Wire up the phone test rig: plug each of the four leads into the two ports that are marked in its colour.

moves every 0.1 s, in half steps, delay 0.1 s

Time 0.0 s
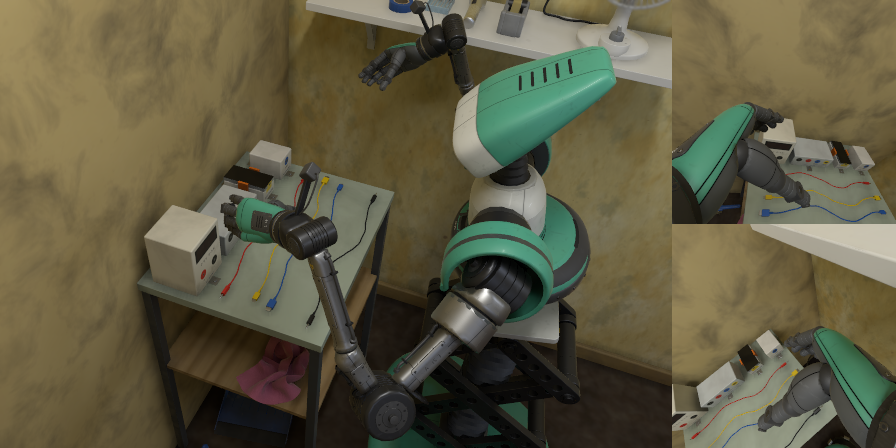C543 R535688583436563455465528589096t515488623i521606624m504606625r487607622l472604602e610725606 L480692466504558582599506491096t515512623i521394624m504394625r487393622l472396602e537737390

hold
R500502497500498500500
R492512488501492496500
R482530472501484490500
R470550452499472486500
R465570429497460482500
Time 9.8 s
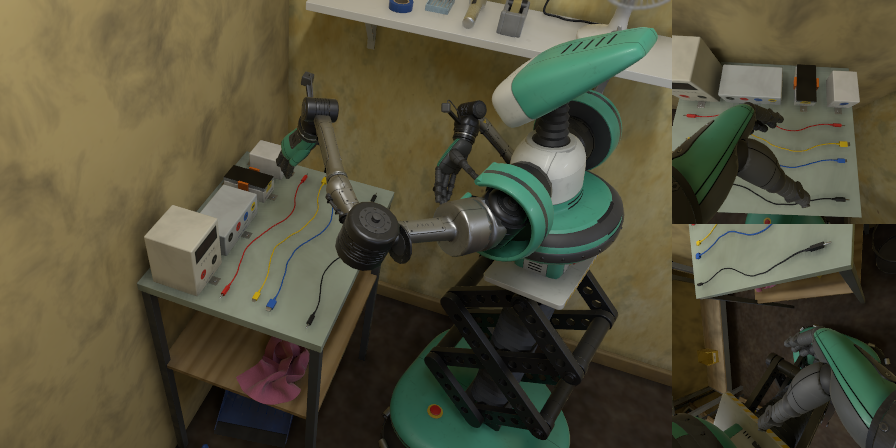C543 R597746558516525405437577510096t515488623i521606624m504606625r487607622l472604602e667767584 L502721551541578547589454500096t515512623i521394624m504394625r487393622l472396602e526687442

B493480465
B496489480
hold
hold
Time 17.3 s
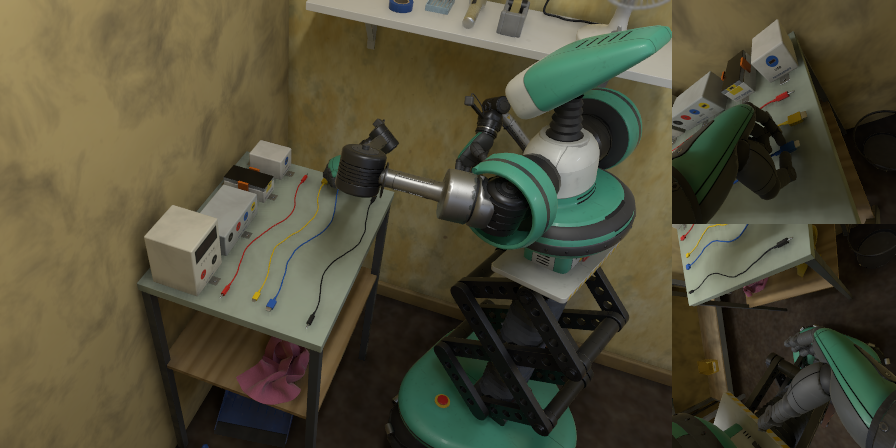C543 R607746565508525404439577515096t515488623i521606624m504606625r487607622l472604602e683767586 L521773583501600504599499490002t518466606i518442608m506456565r490458557l479459552e526694500

L485476487500446500500
L483476486500442500500
L482476485500440500500
L480476483499440502500
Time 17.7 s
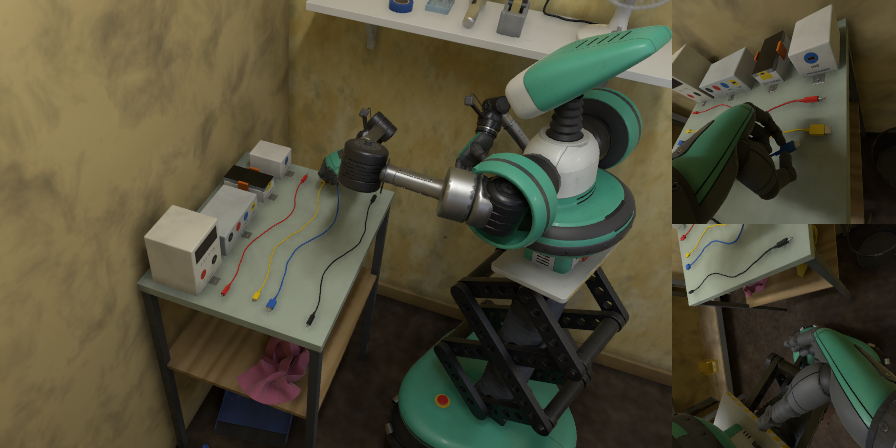C543 R607746565508525404439577515096t515488623i521606624m504606625r487607622l472604602e683767586 L518769581500600505597499522002t518466606i518442608m506456565r490458557l479459552e527694504

L482474485499440502500
L482474485500440500500e511494527
L478476479500440500500e510486522
L470476467500444500500e507474511
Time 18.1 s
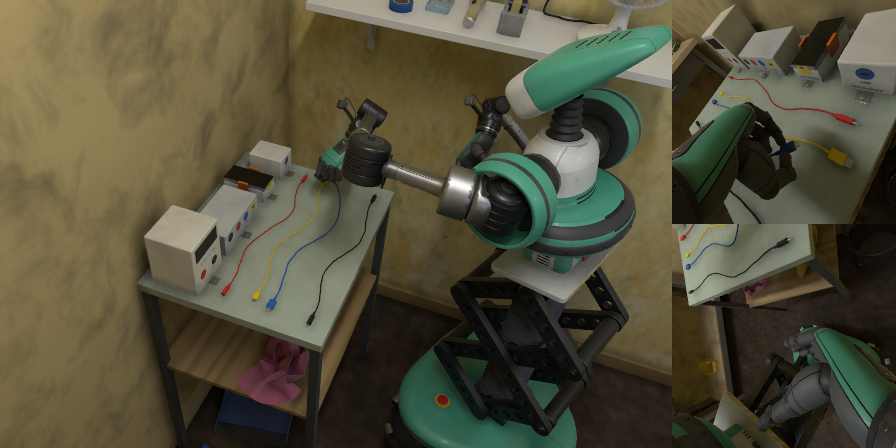C543 R607746565508525404439577515096t515488623i521606624m504606625r487607622l472604602e683767586 L513764577497600504576500565002t518466606i518442608m506456565r490458557l479459552e529694509

L460476445498448499500e499466489
L448476425498452499500e488476464
L439478407500456500500e480486439
L441488396500466500500
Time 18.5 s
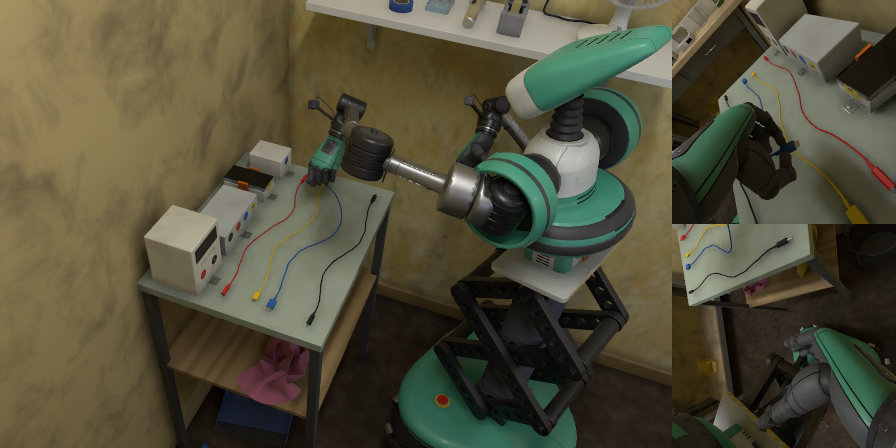C543 R607747565508525404439577515096t515488623i521606624m504606625r487607622l472604602e683767586 L506759567497600502551500586002t518466606i518442608m506456565r490458557l479459552e529689507

L449498389499478502500
L459512390497486500500
L468522395
L476532407
